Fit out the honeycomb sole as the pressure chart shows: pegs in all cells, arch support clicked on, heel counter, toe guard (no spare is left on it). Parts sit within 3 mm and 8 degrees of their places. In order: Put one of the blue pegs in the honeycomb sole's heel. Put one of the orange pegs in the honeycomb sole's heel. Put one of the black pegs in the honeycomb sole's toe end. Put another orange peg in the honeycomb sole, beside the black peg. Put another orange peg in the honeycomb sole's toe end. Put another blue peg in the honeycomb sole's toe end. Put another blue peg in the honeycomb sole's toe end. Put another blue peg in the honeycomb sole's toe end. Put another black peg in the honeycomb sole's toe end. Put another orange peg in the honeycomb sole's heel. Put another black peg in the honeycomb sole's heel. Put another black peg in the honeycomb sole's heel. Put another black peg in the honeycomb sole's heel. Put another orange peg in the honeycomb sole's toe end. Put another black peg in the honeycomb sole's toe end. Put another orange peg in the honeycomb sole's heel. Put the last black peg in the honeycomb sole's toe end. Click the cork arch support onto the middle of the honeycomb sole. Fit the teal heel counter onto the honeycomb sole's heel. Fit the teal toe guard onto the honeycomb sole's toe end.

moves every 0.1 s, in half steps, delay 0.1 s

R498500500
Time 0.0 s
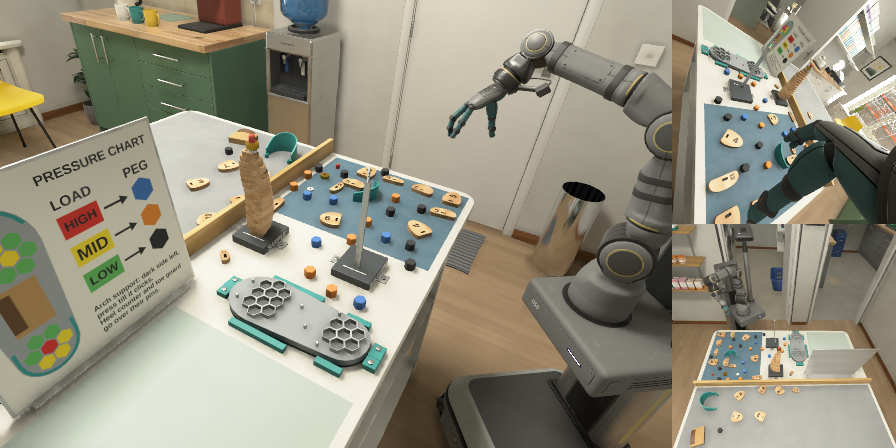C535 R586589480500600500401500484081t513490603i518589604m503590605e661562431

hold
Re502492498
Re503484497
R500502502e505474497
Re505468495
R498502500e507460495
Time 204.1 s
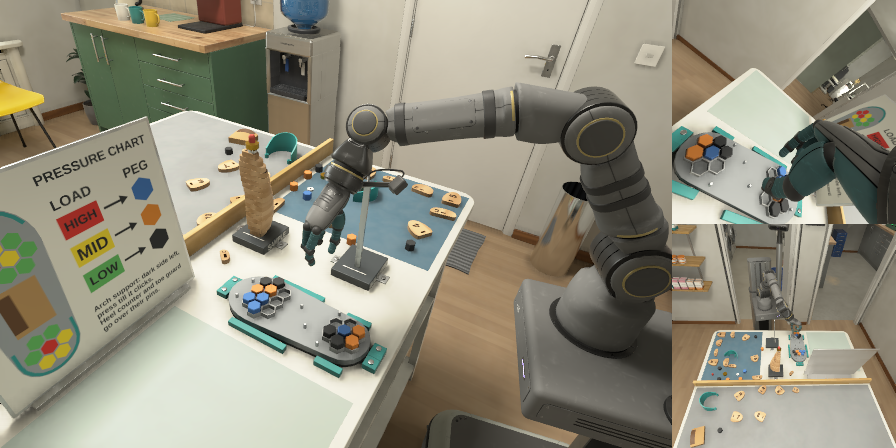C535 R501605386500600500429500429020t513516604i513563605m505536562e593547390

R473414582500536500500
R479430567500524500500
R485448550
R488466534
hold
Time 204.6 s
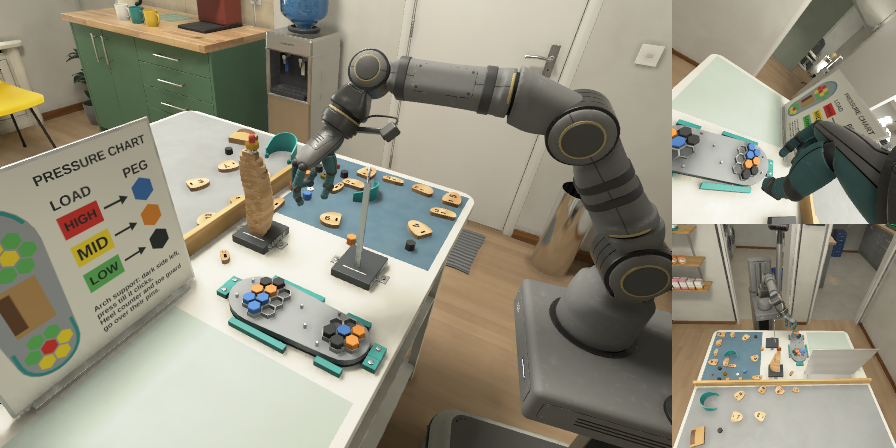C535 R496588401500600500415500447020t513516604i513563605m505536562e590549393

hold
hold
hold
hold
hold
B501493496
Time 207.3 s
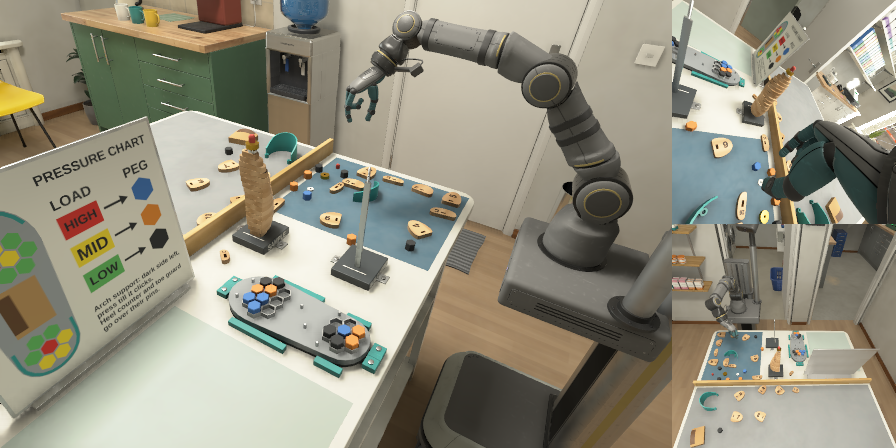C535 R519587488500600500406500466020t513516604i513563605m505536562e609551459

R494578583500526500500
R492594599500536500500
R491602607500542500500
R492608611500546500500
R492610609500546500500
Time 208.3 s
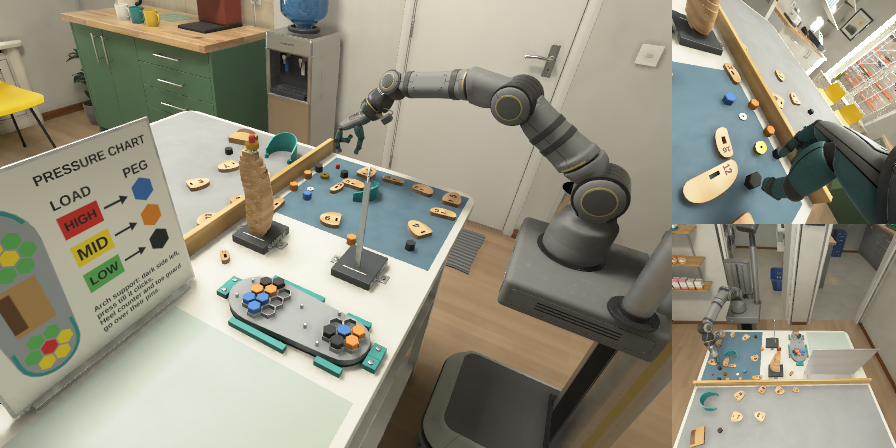C535 R516625521501600499401501513020t513516604i513563605m505536562e601565470

R499558512
R501534506
R500518502500502500500
hold
hold
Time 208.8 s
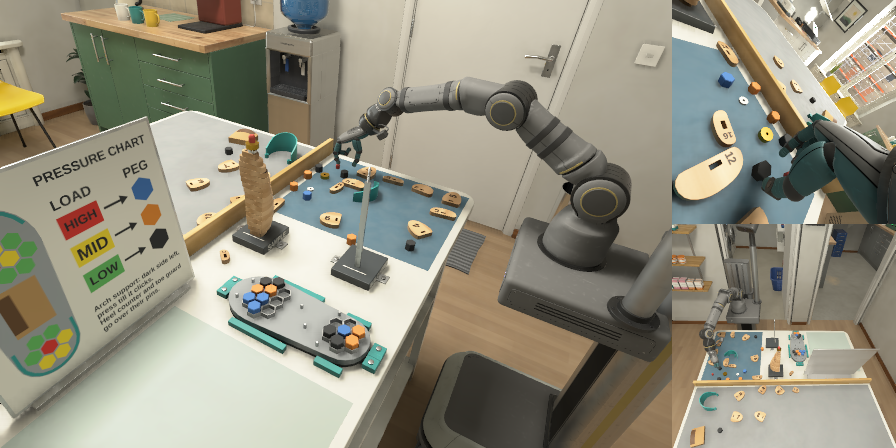C535 R516635523500600500402500518020t513516604i513563605m505536562e600568472

hold
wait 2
R498512498
R497524497500498500500
R497532497
R498532500t500503500i500497500
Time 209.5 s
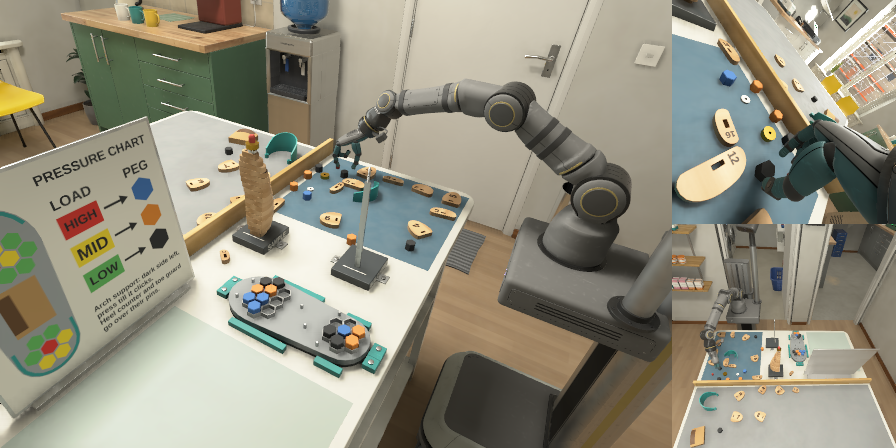C535 R515636523500600500402500518020t513516604i513563605m505536562e599569472

R500526500t500508500i500492500
R500520498t500502500i500497500
R500512500t500506499i500495499m500500499
Rt500503500i500496500m500501500
hold
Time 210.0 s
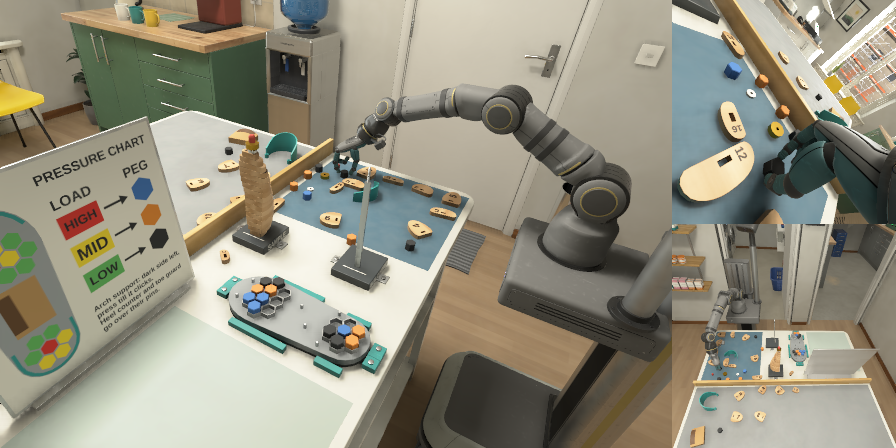C535 R515641523500600500402500518012t513522604i513557605m505536562e598571473

Rt500503500i500497500m500500501
Rt500502499i500498499
Rt500506498i501494498m500500498
Rt500509497i501491497m500500497
hold
Rt500509498i501491498m500500497
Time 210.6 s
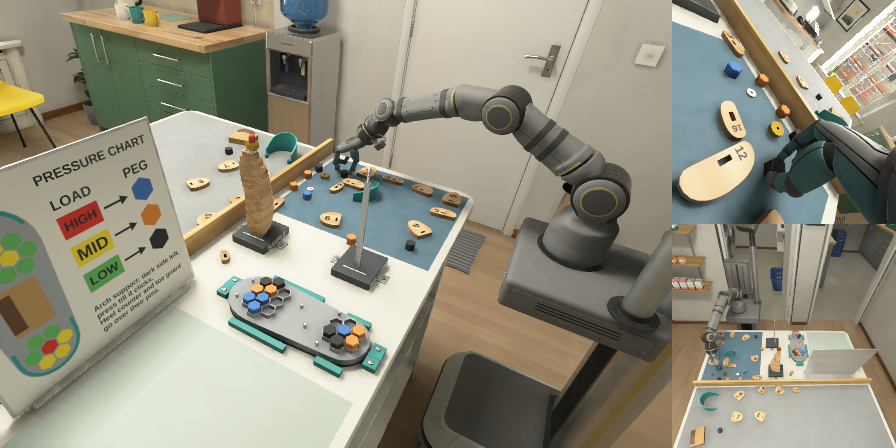C535 R515642523500600500402500518008t513525604i513554605m506537560e598571473

Rt501509498
R502496500m500500497
R502480500
R502460500
R511426498500498500500m500500497
R524400495500496500500
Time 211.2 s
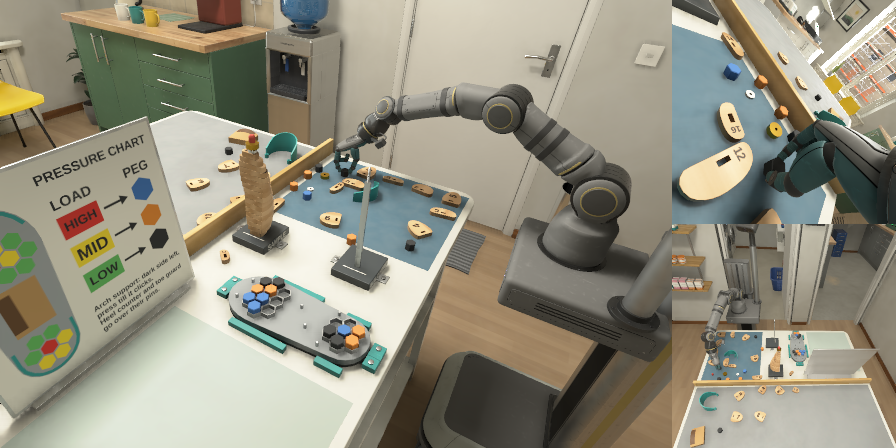C535 R515639523500600500402500517008t513525604i513554605m506537557e599570473

R555398492500490500500e543426475
R587412487500486500500t501510498i502489497m500501498
R615442483500484500500
R632468478500482500500
R636486477500482498500
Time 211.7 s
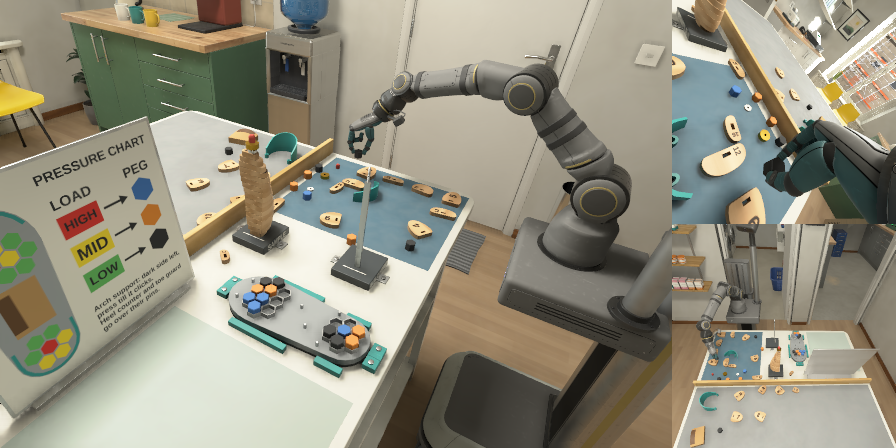C535 R524624522499600500401499513008t513525604i513554605m506537553e607556468

R634496479498484498500
R619498480498486498500
R602500484
R577500486
R556502490
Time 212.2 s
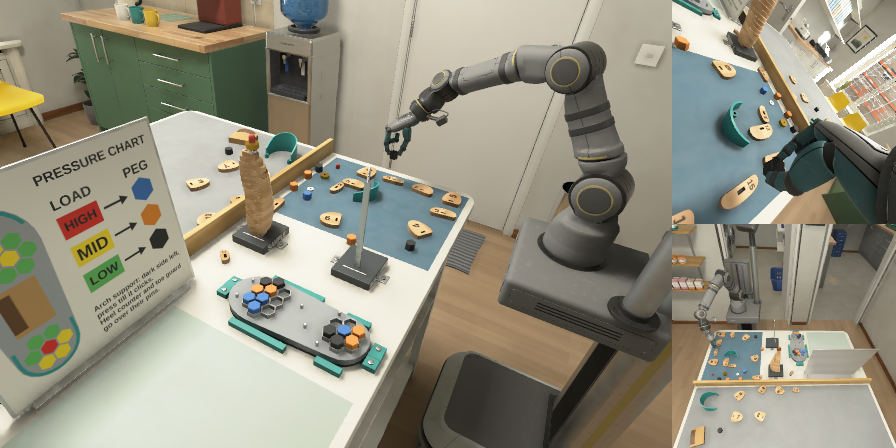C535 R550621517499600501400499502009t513525604i514554605m506538553e623544464

R532502495
hold
R506500499500498500500
hold
hold
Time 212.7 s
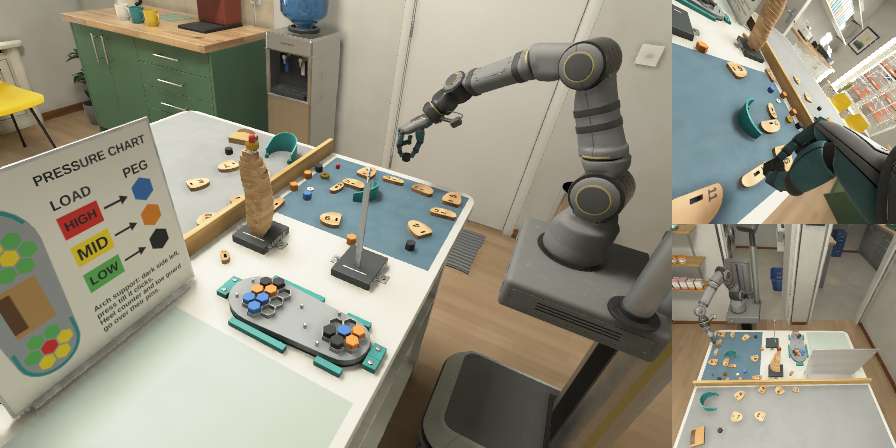C535 R557621516500600500400500501009t513525604i514554605m506538553e627542462

hold
hold
B496506506
B489516516
B481526528
B474536538
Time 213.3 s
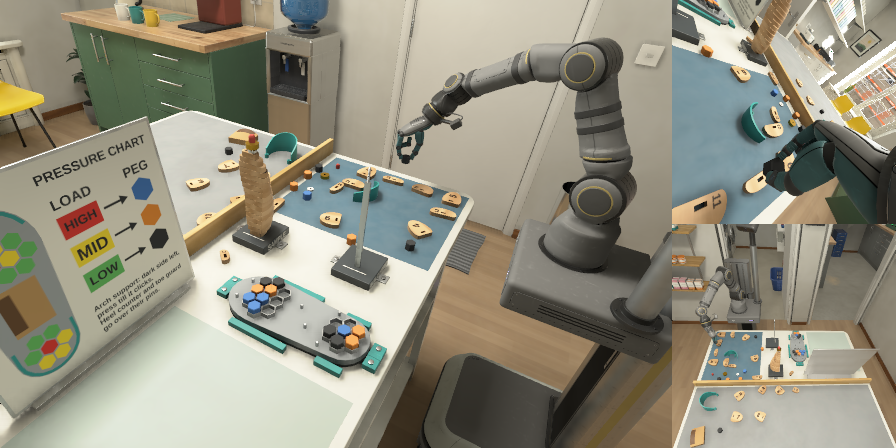C535 R556621511500600500400500498009t513525604i514554605m506538553e627542458

B468543545
Rt502510497i500490497 B464548551
B462550554
B462550553
B465547550
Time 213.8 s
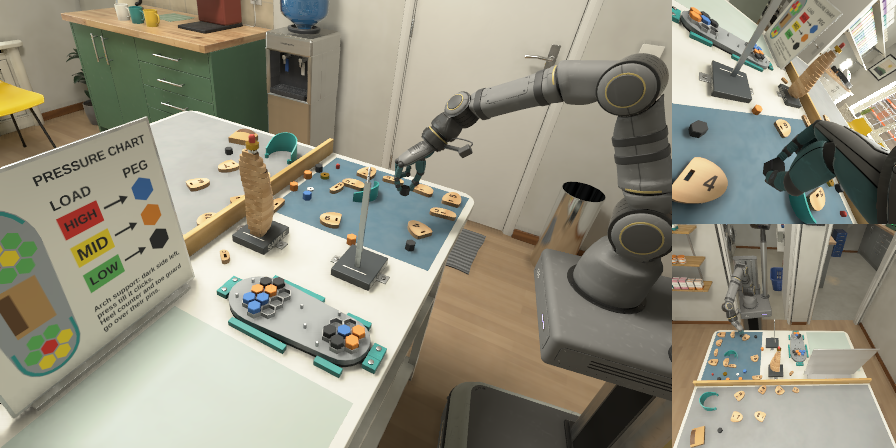C535 R550621463500600500402500481009t514525604i513554605m506538553e628542424

B469542544
B475534536
B482524526
B490513515
hold
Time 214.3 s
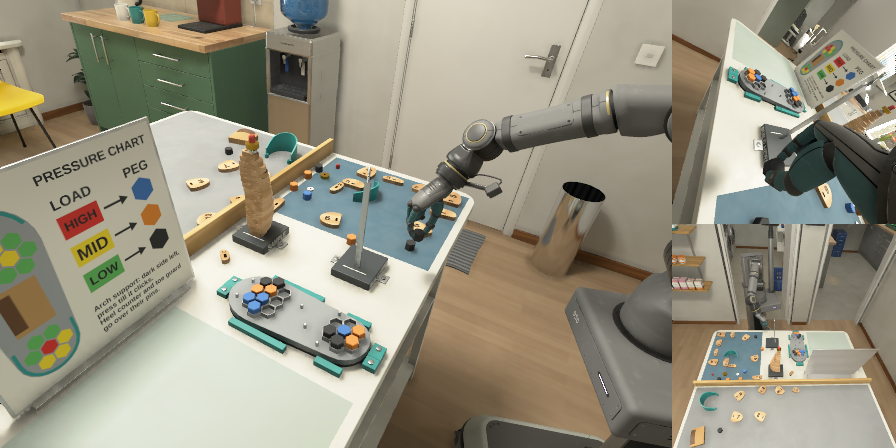C535 R552621421500600501406500467009t514525604i513554605m506538553e635542394

R497502505
hold
hold
hold
R489500487
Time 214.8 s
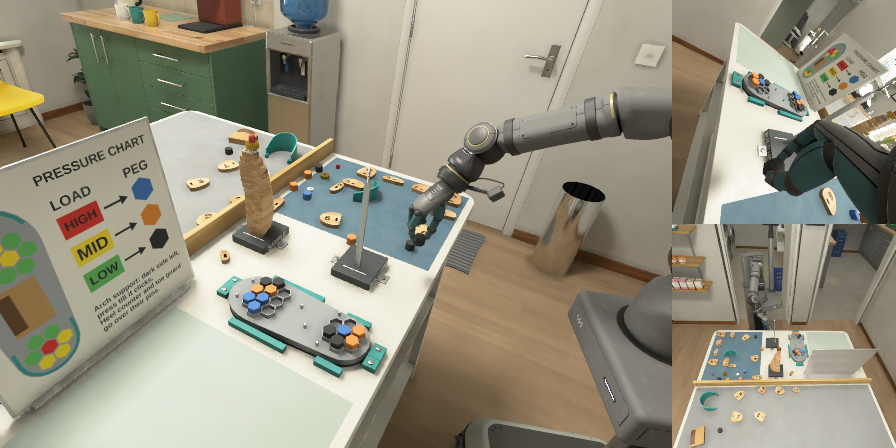C535 R552621420500600500406500466009t514525604i513554605m506538553e635542393

R474500472500502500500
R451500446500508500500
R430500427500514500500
R416500409500518500500
R408500399500520500500t500510497i502490497
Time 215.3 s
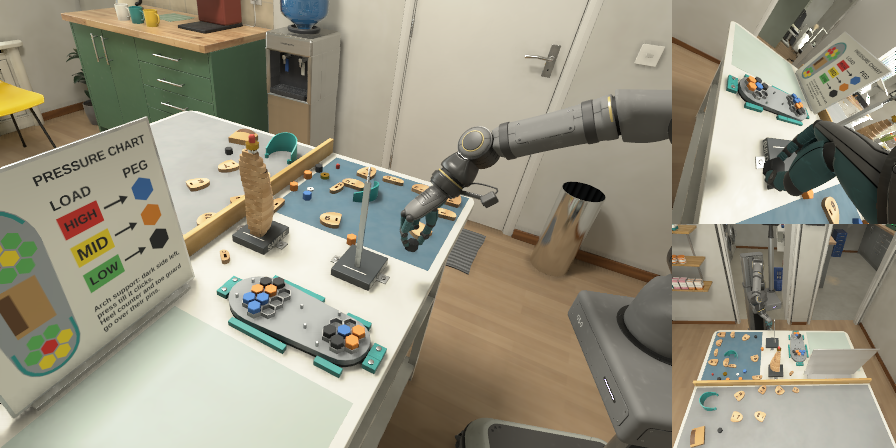C535 R546621414500600500405500469009t514525604i513554605m506538553e633543391

R404498397500522500500
R403498394500524502500
R403498394500524502500
R405502395500524502500
R408510399500524502500
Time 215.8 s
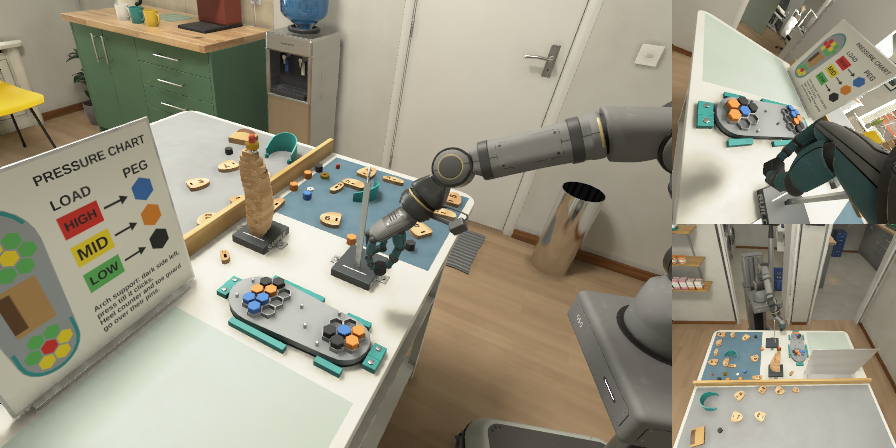C535 R527621394501600500401501483009t513525604i513554605m506538553e623547383

R414520407500522502500
R433536426500516502500
R451546446502510502500
R470548469
R485540484
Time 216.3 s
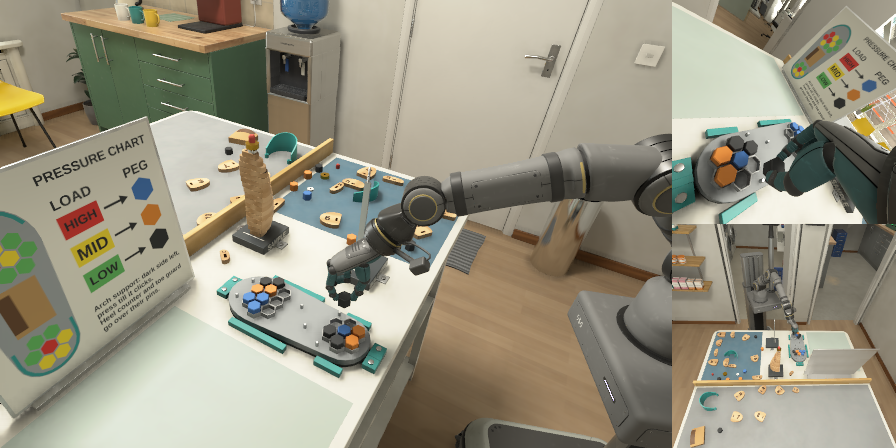C535 R512626377500600500400500496009t513525604i513554605m506538553e613557373

R494526492500502500500
hold
hold
hold
hold
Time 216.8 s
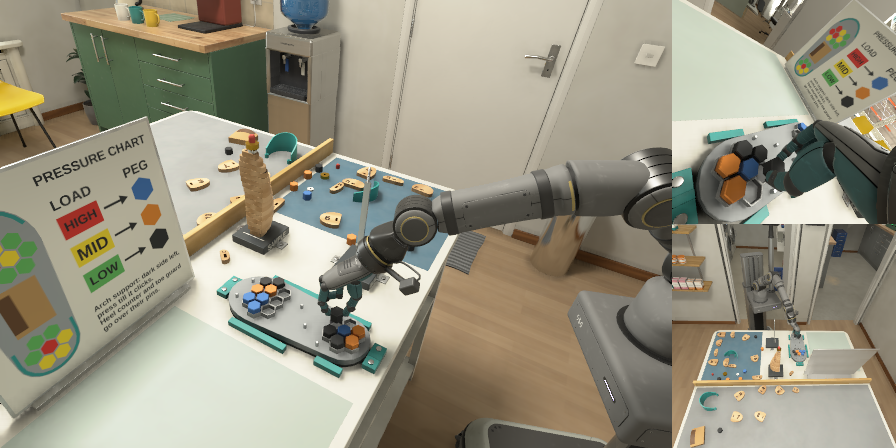C535 R510631375500600500400500497009t513525604i513554605m506538553e610560371

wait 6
R502506502
R502512502500502500500
R502516502
R500514502
R500512502
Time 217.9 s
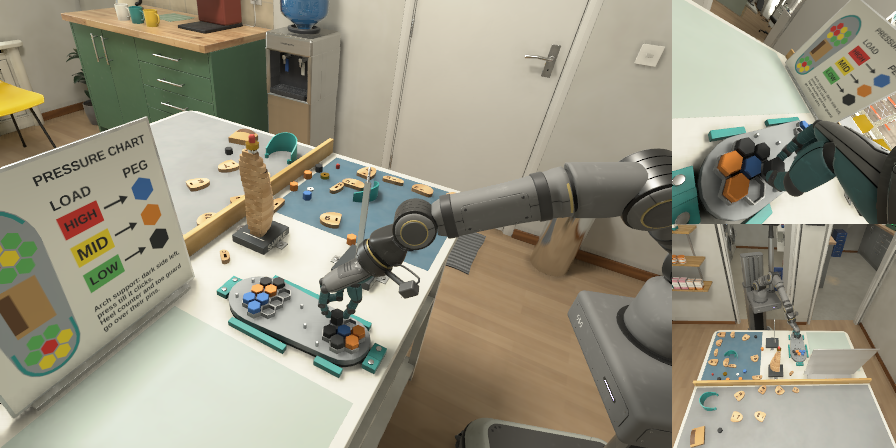C535 R510633375500600500400500498009t513525604i513554605m506538553e610561371

R500510502
R500510500
R500508500
R500510502
R500510502
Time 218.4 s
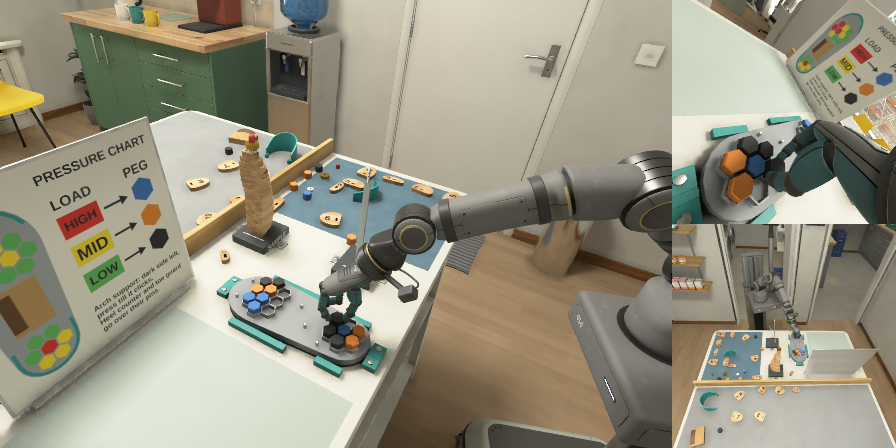C535 R510635375500600500400500498009t513524604i513553605m506538553e610561371

R501510504
hold
hold
R500502502
hold
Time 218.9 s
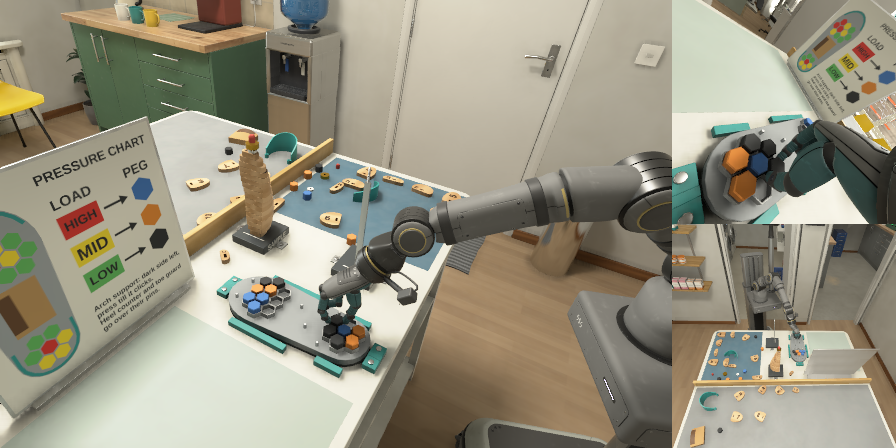C535 R510636375500600500400500498009t513524604i513553605m506538553e609562371

hold
Rt500506499i500495499
Rt500501500i500499500
Rt500499500i500501500
Rt500498500i500501500
Rt500498500i500502500
